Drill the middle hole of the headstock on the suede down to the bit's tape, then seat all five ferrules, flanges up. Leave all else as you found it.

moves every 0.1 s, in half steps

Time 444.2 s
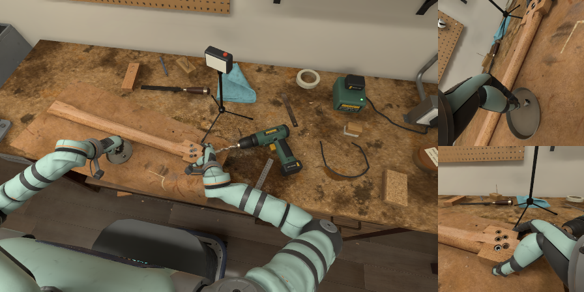C563 R469683336436571530541499591067t512499605i518579606m503578606e550645264 L399679340483598512441500419000t512466605i514457606m505463561e331651278

Lt500505499i499494500m500500501
R501496498 Lt500509500i499490500
hold
hold
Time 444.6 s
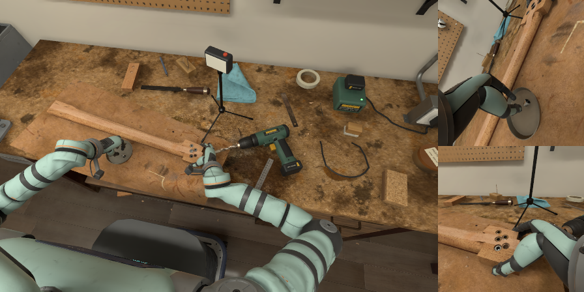C563 R469683336436571530541499591067t512499605i518579606m503578606e550645264 L399679340483598512441500419006t512474605i513448606m505463562e331651278

hold
hold
hold
L500500496503506499500
L501502494505510496500
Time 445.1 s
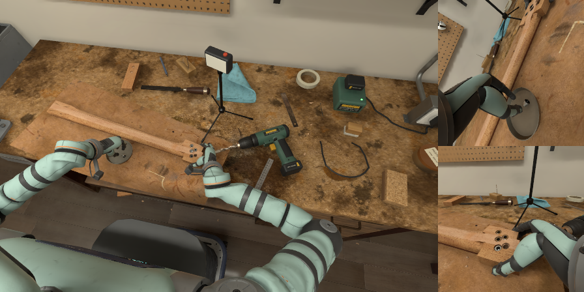C563 R469683336436571530541499591067t512499605i518579606m503578606e550645264 L399679339484598514439501421007t512475605i513447606m505463562e330651278

L499504493505510496500
L499504493505512496500
L501504494505512496500
L500504496505510496500
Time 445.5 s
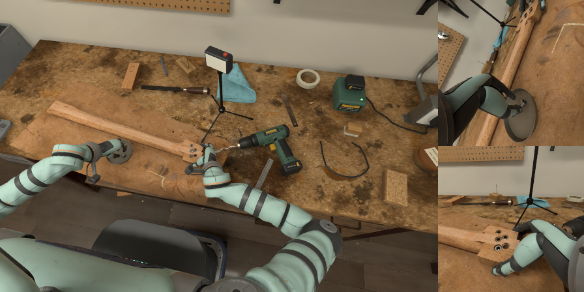C563 R469683336436571530541499591067t512499605i518579606m503578606e550645264 L400681339489598518433506426007t512475605i513447606m505463562e328649275

L500506496504506497500
L500508496
L501508498
L501508498
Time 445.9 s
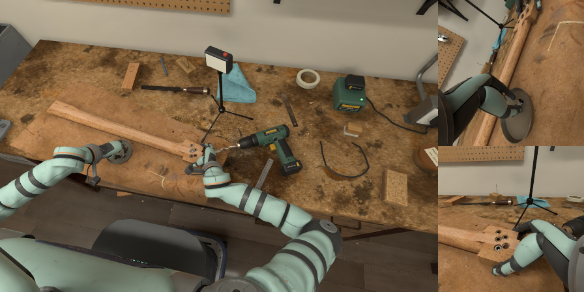C563 R469683336436571530541499591067t512499605i518579606m503578606e550645264 L400683339489598520431507428007t512475605i513447606m505463562e327650273

L501506498
L499506497
hold
hold
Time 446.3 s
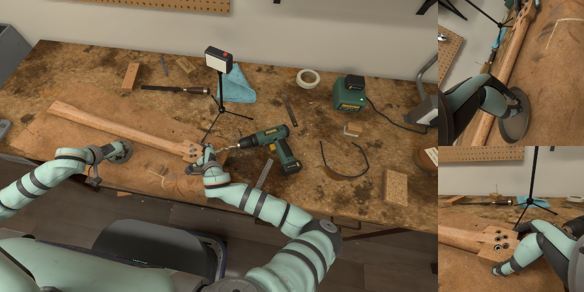C563 R469683336436571530541499591067t512499605i518579606m503578606e550645264 L400684338490598520431507428007t512475605i513447606m505463562e327650272

hold
hold
L501498498500498500500t500498500i500501500
L501498498500486500500t500493500i500506500
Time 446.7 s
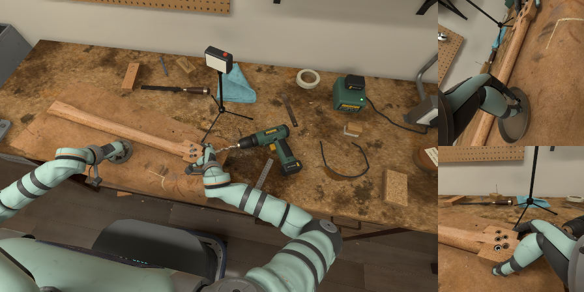C563 R469683336436571530541499591067t512499605i518579606m503578606e550645264 L400684339489598519433507426006t512474605i513447606m505463562e328650272

L500496496500476500500
L500496496500482500500t501494500i501506500
Lt501494499i501507499
Lt501497499i501504499
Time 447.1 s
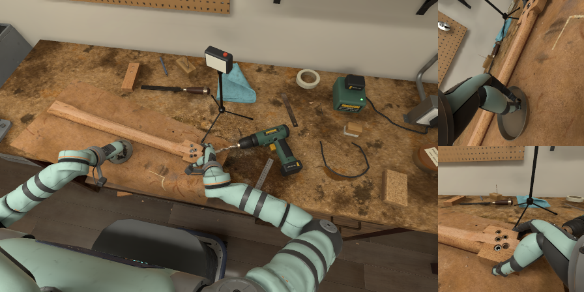C563 R469683336436571530541499591067t512499605i518579606m503578606e550645264 L400684338487598518441507420000t512469605i513452606m505463562e331654271

Lm500500499
Rt501526499m502492499 L501500498m500500498
L501502498t500497499
L499502497
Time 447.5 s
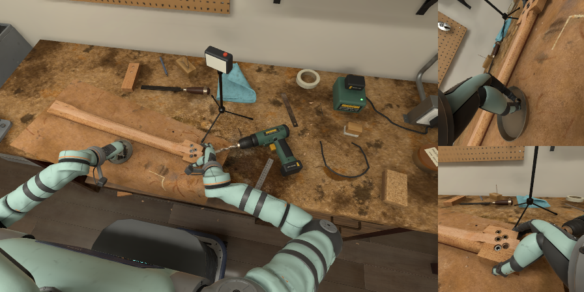C563 R469683336436571530541499591067t512500605i518579606m503579606e550645264 L400685338487598518441507420000t512469605i514452606m505463560e331654271

hold
L498504499
hold
hold
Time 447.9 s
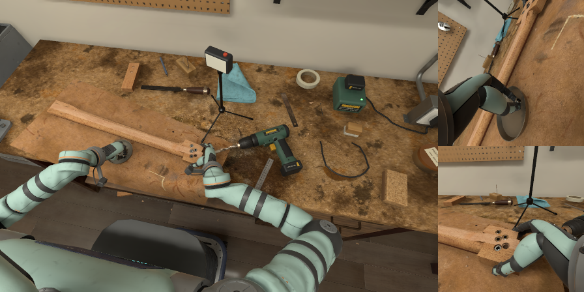C563 R469683336436571530542499591067t512500604i518579606m503579606e550645264 L400685338487598518441507420000t512469605i514452606m505463560e331654271

hold
hold
L498502499
L498500499
